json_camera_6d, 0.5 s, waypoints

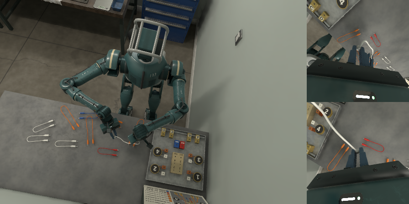R -254 223 1217, 15 78 60, -87 39 -29, 11. L -98 215 1106, -17 33 93, -84 45 -31, 11. Base. Camera 2203, 12 -41 -91
{"right": {"position": [-0.254, 0.223, 1.217], "rotation": [0.463, 0.481, -0.744, -0.873, 0.393, -0.289], "gripper": 0.011}, "left": {"position": [-0.098, 0.215, 1.106], "rotation": [0.518, 0.830, -0.207, -0.839, 0.446, -0.312], "gripper": 0.011}, "base": [0.000, 0.000, 0.000]}

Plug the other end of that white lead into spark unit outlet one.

{"right": {"position": [-0.205, 0.274, 1.166], "rotation": [0.596, 0.378, -0.708, -0.761, 0.548, -0.347], "gripper": 0.000}, "left": {"position": [-0.038, 0.316, 1.149], "rotation": [0.247, 0.683, -0.688, -0.968, 0.151, -0.198], "gripper": 0.000}, "base": [0.000, 0.000, 0.000]}
